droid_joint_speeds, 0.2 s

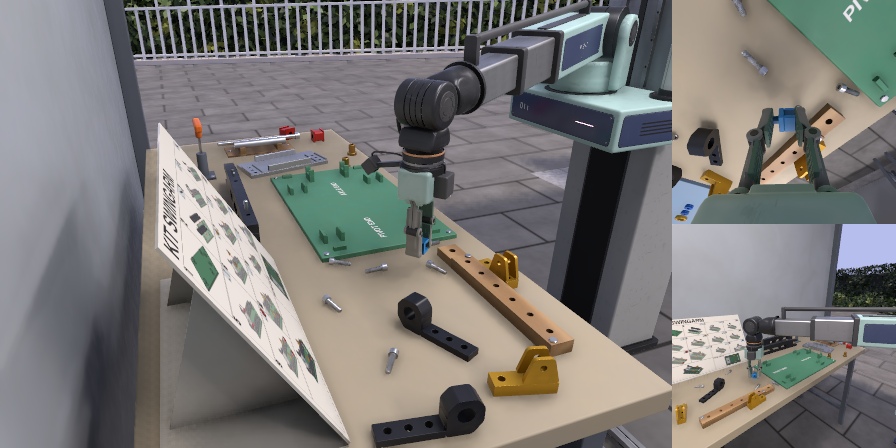R joints -29 86 117 117 0 -86 81, 654 337 855, 0 0 -100, -78 -62 0, 27. Torso joints 642. Base. Camera 1010 989 1237, -28 -86 -43, -95 32 -3

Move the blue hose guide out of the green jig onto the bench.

[-0.06, -0.09, 0.055, 0.055, 0.00, 0.09, 0.42, 1.00, 0.000, 0.000, 0.000, 0.00]
